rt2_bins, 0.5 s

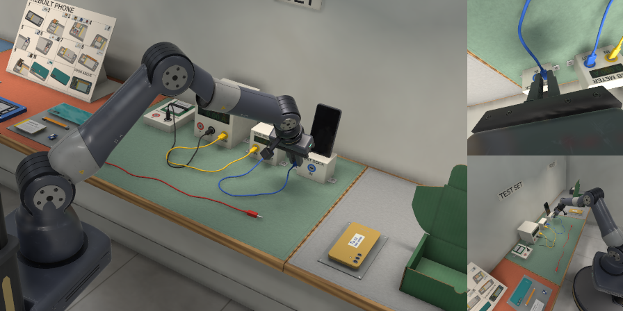R 598 -414 78, 51 -9 -86, 16 99 -1, 12. Base. Camera -783 -755 910, 80 31 -51, 39 -92 7

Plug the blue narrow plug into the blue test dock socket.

0 136 106 110 128 122 128 255 128 128 128
